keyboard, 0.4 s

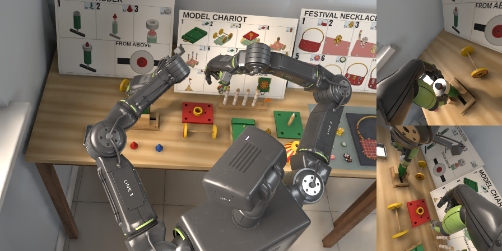R 166 928 835, -1 100 0, -70 0 72, 20, tips 15 22 124, 15 71 125, 6 43 74, -10 40 66, -21 39 60. L -60 1003 825, 1 100 1, 96 -1 -28, 32, tips 15 -23 124, 24 -71 125, 6 -70 125, -10 -43 56, -22 -42 51. Base. Camera 1132, 7 81 59, 100 -9 0

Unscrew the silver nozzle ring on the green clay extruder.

L> k1 q31 x15 thumb 0 -1 -1
